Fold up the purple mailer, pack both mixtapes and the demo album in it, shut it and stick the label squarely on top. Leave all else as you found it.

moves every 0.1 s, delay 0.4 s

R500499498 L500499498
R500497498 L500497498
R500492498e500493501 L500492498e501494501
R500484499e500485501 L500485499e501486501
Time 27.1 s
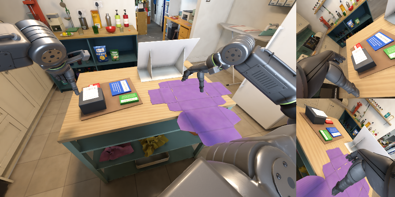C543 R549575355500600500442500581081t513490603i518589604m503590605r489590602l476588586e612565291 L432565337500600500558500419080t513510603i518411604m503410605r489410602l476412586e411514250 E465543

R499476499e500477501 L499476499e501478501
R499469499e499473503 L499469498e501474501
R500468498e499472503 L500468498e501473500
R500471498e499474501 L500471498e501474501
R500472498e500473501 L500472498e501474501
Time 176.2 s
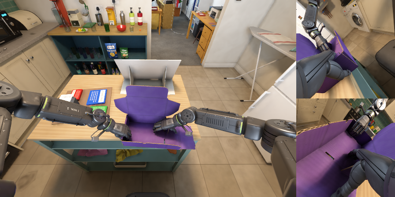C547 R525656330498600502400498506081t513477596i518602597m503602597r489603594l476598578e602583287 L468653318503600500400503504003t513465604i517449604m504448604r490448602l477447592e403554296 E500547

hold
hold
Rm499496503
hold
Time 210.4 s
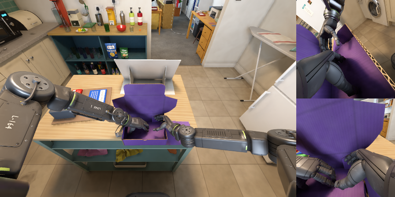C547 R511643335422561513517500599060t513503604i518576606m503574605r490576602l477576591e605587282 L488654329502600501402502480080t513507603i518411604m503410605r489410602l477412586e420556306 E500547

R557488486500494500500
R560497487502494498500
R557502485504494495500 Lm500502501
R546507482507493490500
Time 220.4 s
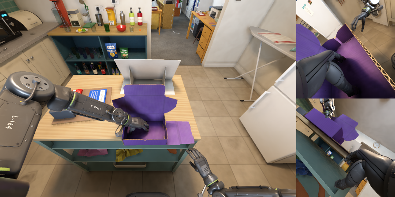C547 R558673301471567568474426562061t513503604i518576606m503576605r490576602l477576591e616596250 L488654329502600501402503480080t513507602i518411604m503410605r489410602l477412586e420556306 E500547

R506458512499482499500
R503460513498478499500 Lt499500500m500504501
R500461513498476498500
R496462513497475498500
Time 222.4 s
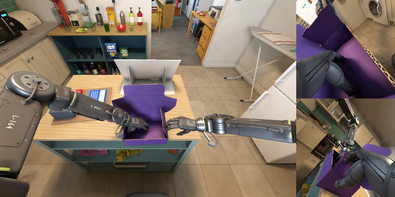C547 R529631318444583507418444510059t513503604i518572605m504576605r490576602l477576591e619564275 L488655329502600501402502479080t514507603i518411604m503410605r489410602l477412586e420555305 E500547

R501524500m501499500
Rt500501500
Ri500498500
hold
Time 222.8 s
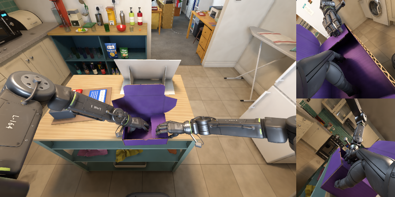C547 R520644318445584503416445505062t513503604i518578605m503577605r490576602l477576591e610572284 L488655329502600501402502479080t514506603i518411604m503410605r489410602l477412586e420555305 E500547

Lm504506502
Rm500498500
Ri500498501
Rm500497501r500499500
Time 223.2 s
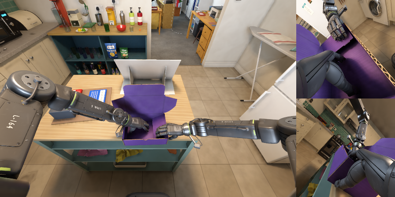C547 R521648318446584502416446503061t513503604i518577605m504577605r490577602l477576591e607575285 L488655329502600501402502479080t514507603i518411604m503410605r489410602l477412586e420555305 E500547

Lm503507502
hold
hold
hold
hold
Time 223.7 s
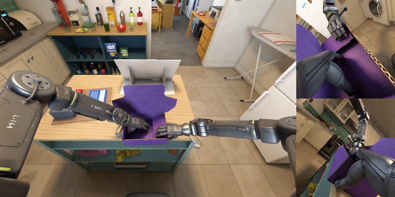C547 R521648318446584502416446503061t513503604i518576606m504576605r490576602l477576591e607575285 L488655329502600501402502479080t514507603i518411604m503410605r489410602l477412586e420555305 E500547

Ri500499500 Lm503507503
Rm499498500 Lm503508503
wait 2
Ri500499499m500498499
hold
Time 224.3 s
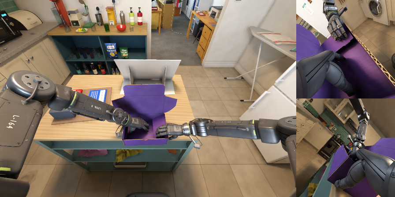C547 R521648318446584502416446503060t513503604i518575606m504576606r490576602l477576591e607575285 L488655329502600501402502479080t513507603i518411604m503410605r489410602l477412586e420555305 E500547

Lm503508502
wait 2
Lm503508501
hold
Ri500499501m501498501 Lm503509501
hold
Ri500499501
Rm500498500
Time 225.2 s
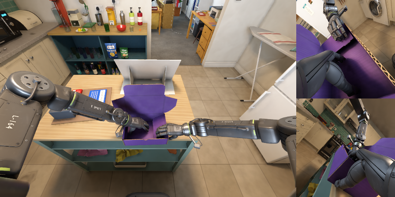C547 R521648318446584502416446503060t513503604i518575605m503576605r490576602l477576591e607575285 L488654329502600501402503479080t513507603i518411604m503410606r489410602l477412586e420555305 E500547

hold
hold
Lm503509502
Lt500499500
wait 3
Rm499498500
Lm503509503
hold
Lm503510503
Ri500499499
Lm503510502
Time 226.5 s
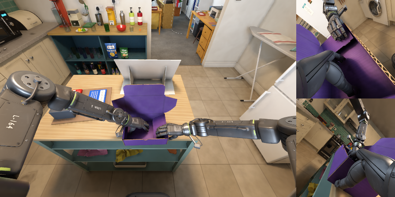C547 R521648318446584502416446503060t513503604i518576606m503576605r490576602l477576591e607575285 L488655329502600501402502479080t513507602i518411604m503410605r489410602l477412586e420555305 E500547

hold
Rm500498499
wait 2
Ri500499501m501497500
hold
Lm503510501
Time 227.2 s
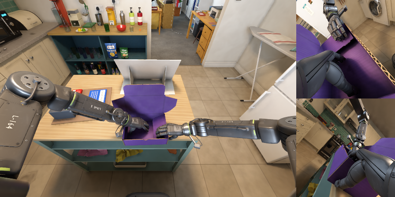C547 R521648318446584502416446503060t513503604i518576605m503576605r490576602l477576591e607575285 L488655329502600501402503479080t513507602i518411604m503410605r489410602l477412586e420555305 E500547

hold
hold
Rm500498501 Lm503510502
hold
Lm502510502
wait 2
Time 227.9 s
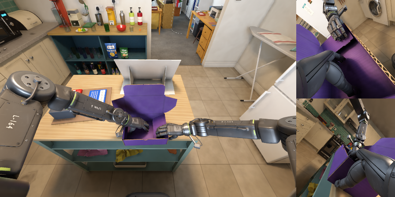C547 R521648318446584502416446503060t513503604i518576605m504576606r490576602l477576591e607575285 L488655329502600501402502479080t513507602i518411604m504410605r489410602l477412586e420555305 E500547

hold
Rm499497500
Lt500499500
Rt500503500i500501500m500499500r500498500l500498500
R500502500500499497500t500506500m500500499r500495500l500495500
R501503501500498495500r500495500l500495500 Lm502510503
R502505502500498491500t500501500r500499500l500500499
R502506502500497488500t500515499i500492500m500496500r500498500l499504499
R502506502499498487500t502532494i499482499m500490500r500496500l499504499 Lt501500500
R502506502499499488500t504544486i499475497m500486499r500494500l499502500
R501504501499500489500t503537486m500488498r500494500
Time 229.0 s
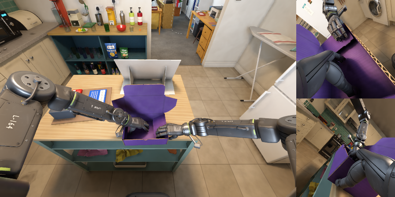C547 R521649318448585502415448503057t513506604i518576606m503576605r490574602l478571593e607574286 L488655329502600501402502479080t513507602i518411604m504410605r489410602l477412586e420555305 E500547

R500503500500500490500t503537482i500479494m500486497r500494500l500496501 Lt500502501
R499502501499500491500t503535482i500484495m500487497r500494500l499492502 Lt499503501m502508502
R499502501499500491500i500482494r500494499 Lt499503501m502507502
R500503501499500491500t503535482i500481494m501488498r500494499
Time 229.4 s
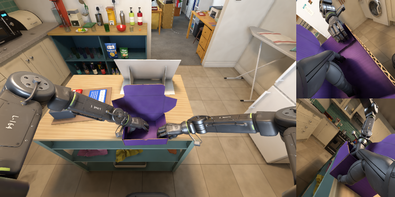C547 R523651319460591500409460501034t514520604i517565605m503567605r490570602l477574592e604569290 L488654329503600501402503479080t513507602i518411604m504411606r489410602l477412586e419556305 E500547

R501504501499500491500t503536481i499480494m501487497r500495499l500499500
R502504501499501492500i499479494l501500500 Lm502507501
R503504501499501492500m500486496r500495500l500504499 Lt500501499
R503505501499501492500
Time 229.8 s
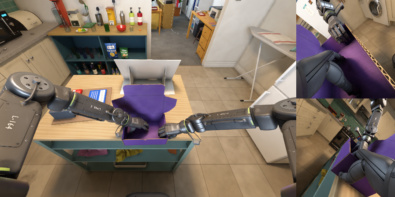C547 R523652319470595501405470500022t514525603i518560604m503560604r490563602l477570593e602564294 L488655329503600501402503479080t513510603i518411604m503412606r489410602l477412586e419556305 E500547

R504505501500500491500 Lt500502499
R504506501500500491500t502534481i500478493r500494499 Lm503508502
R504506501500500490500
R502507501499500490500t504534480m501488498 Lt500501500
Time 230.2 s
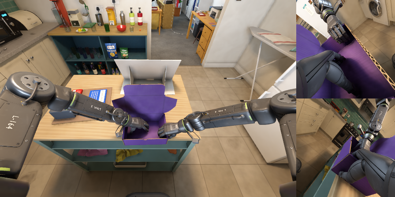C547 R524652320478598500402478500021t514526603i517560605m503561604r490562601l477569593e600560297 L488655330503600501402503479080t513510604i518411604m503411605r489410602l477412586e420556306 E500547

R502508501499499489500 Lt499500500
Lt500499500
R503508501
hold
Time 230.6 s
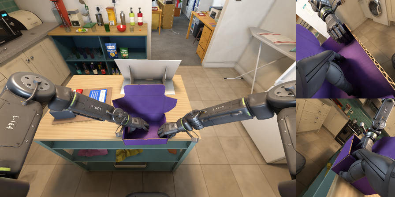C547 R525651320485599501401485499020t514527603i518560605m503560603r489561602l477572592e596556300 L488655330503600501402503479080t513510603i518411604m503410605r489410602l477412586e420556306 E500547

Lt500498500m503509502
hold
Lt500497501
Lm503510502
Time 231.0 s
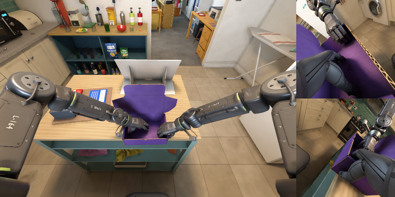C547 R524651320493600500400493498020t515527603i519559604m504560604r489560601l477572592e592551303 L488655330503600501402503479080t513510603i518411604m503410605r489410602l477412586e421556306 E500547

R504508500500501497500 Lt501496501
Lt501495501
Lt501496501
hold
R504508501499500497500 Lt500498500m503511502
hold
